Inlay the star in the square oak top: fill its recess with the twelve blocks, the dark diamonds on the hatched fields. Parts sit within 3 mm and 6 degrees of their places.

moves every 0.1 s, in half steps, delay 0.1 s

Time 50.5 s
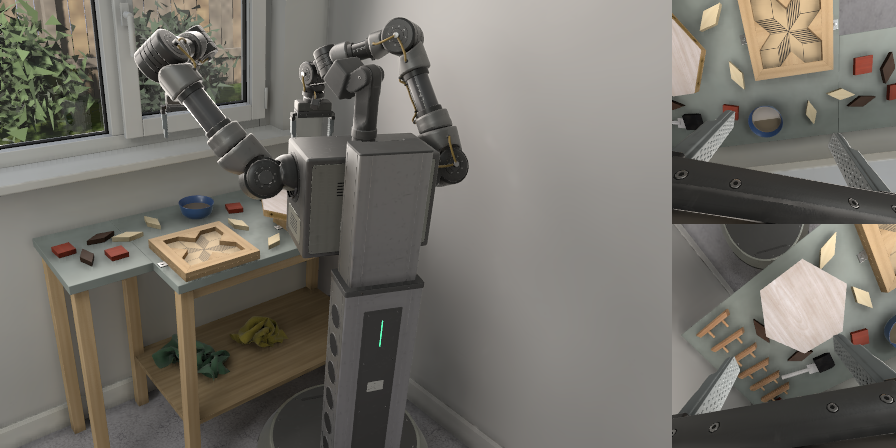C526 R487650712500600500405500468110e549561681 L394642683500600500405500468110e397572620

hold
R500498500 L500498500
R500490500e500490500 L500490500e500490500
R500480500e500480500 L500480500e500480500
R501470498e500468500 L501470498e500470500
R501462498e500462500 L501462498e500462500
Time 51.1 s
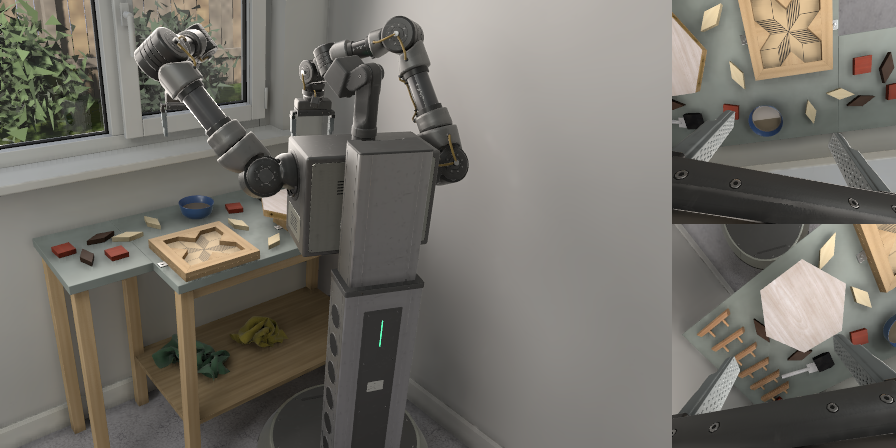C526 R487647712500600500405500468110e549558681 L394640683500600500405500468110e397569620

R501452498e501454498 L500452500e500454500
R500444500e501450498 L500444500e504448501
R500444500e502450497 L500444500e504448501
R500446500e501452498 L501446498e504450501
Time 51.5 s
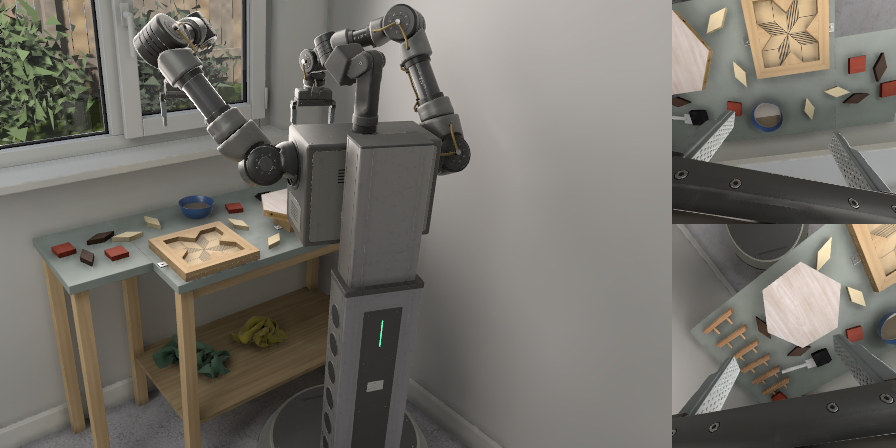C526 R487638712500600500405500468110e549548681 L394630683500600500405500468110e397559620

R502450501e501454498 L502450501e502452501
R500452500e500454500 L502452501e502452501
R500456500e500454500 L500456500e499456502
R500456500e500454500 L500454500e498454499
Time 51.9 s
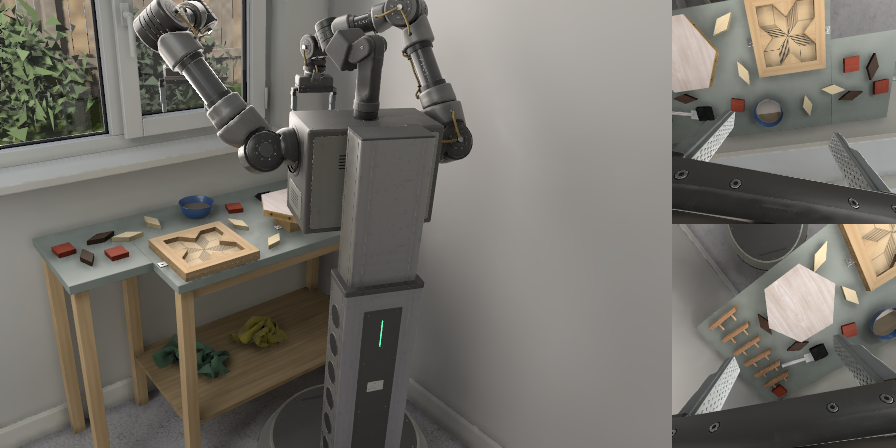C526 R487627712500600500405500468110e549539681 L394620683500600500405500468110e398550620

R502456501e499454502 L500456500e498454499
R500454500e500452500 L500454500e500452500
R501452498e500452500 L501452498e500452500
R500452500e500452500 L501452498e500454500
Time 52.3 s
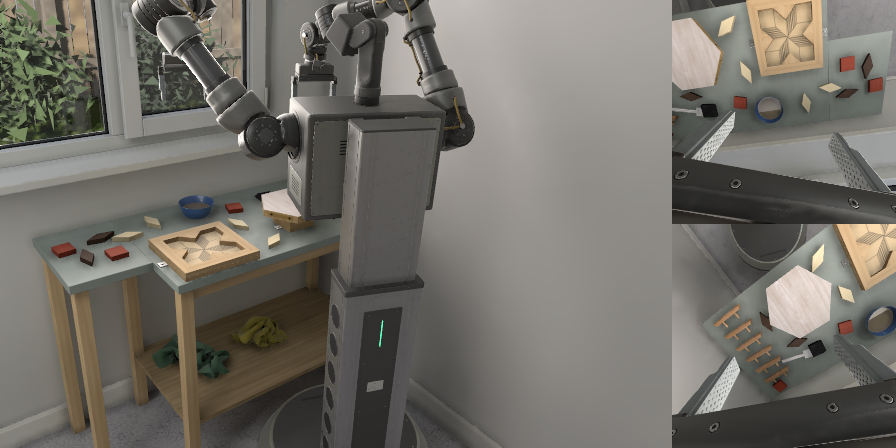C526 R487618712500600500405500468110e549530681 L394611683500600500405500468110e398541620

R500452500e500454500 L500452500e500454500
R500454500e500454500 L500454500e500454500
R500454500e500454500 L500452500e500454500
R500456500e500454500 L502456501e500454500
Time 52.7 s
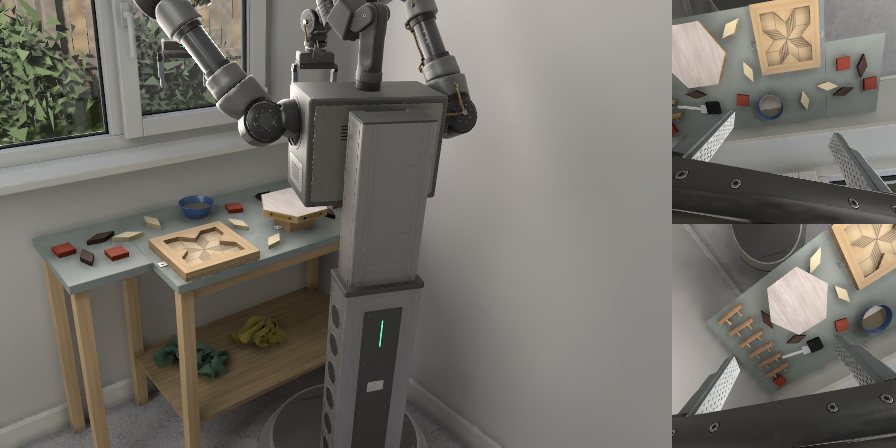C526 R487610712500600500405500468110e549521680 L394603683500600500405500468110e398532620

R501454498e500454500 L502454501e500454500
R501454498e500454500 L500454500e500454500
R500454500e500454500 L501454498e500454500
R502456501e500456500 L501456498e498456499
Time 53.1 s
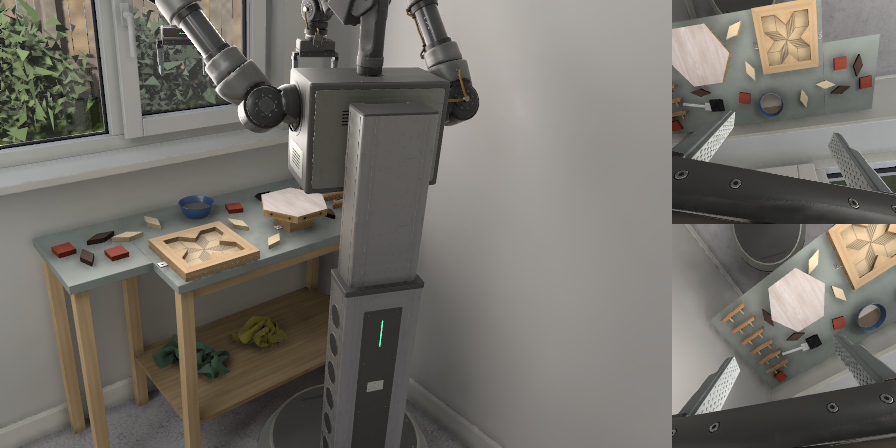C526 R487601712500600500405500468110e549512680 L394594683500600500405500468110e398523620

R502456501e500456500 L500456500e500456500
R500456500e500456500 L500456500e500456500
R500456500e500456500 L500456500e500456500
R500456500e500456500 L500456500e500456500
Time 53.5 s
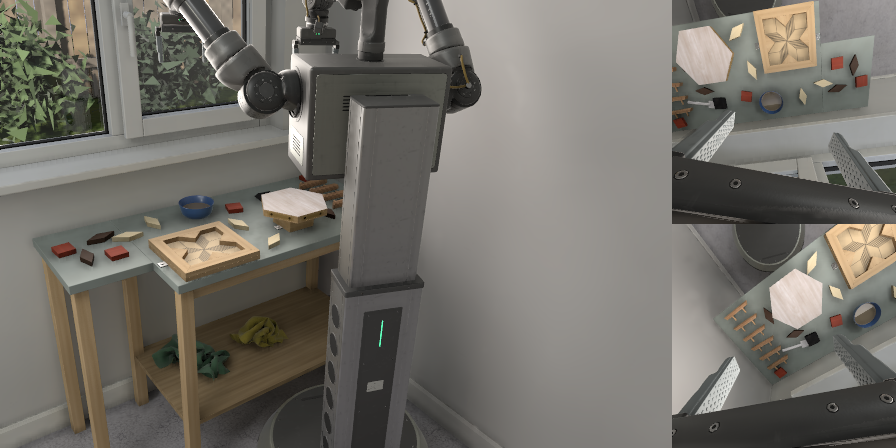C526 R487593712500600500405500468110e549504680 L394585683500600500405500468110e398515620

R501456498e500456500 L500456500e497456500
R501462498e499456504 L502462501e494458501
R500472500e498462506 L503472500e493466500
R500484500e498476503 L500482500e496478499
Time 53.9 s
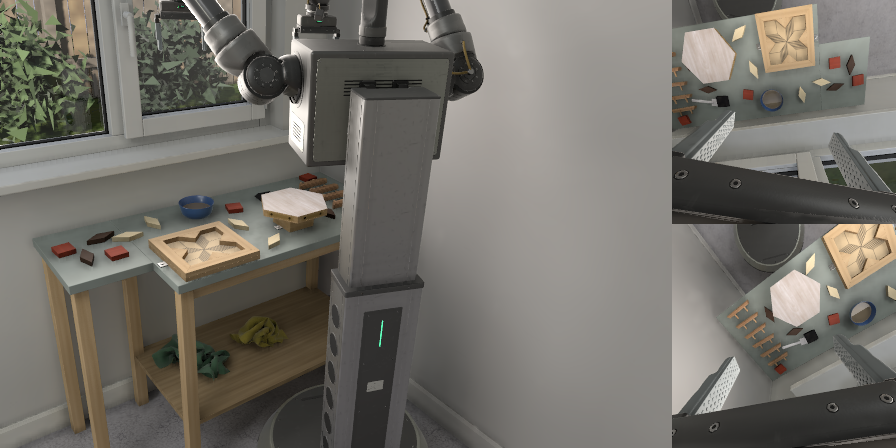C526 R487585712500600500405500468110e549496681 L394577683500600500405500468110e397507620

R500492500e500490500
hold
hold
hold
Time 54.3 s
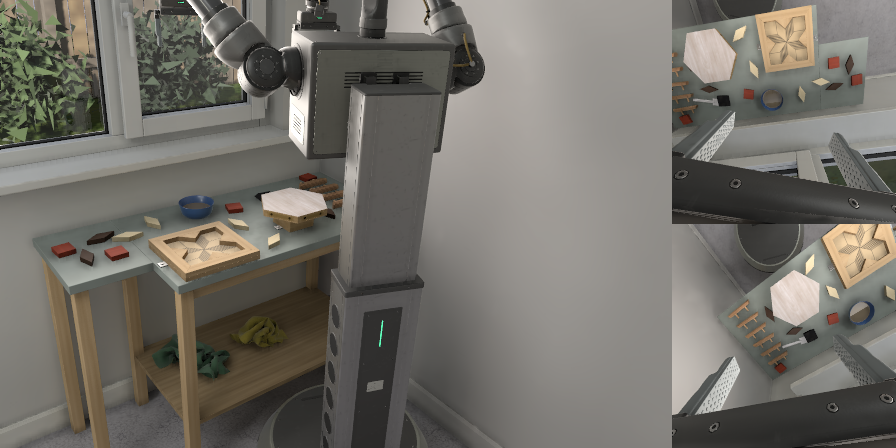C526 R487584712500600500405500468110e549494681 L394576683500600500405500468110e397506620

hold
B500500504
B500500511
B500500520
L498500496 B500500528
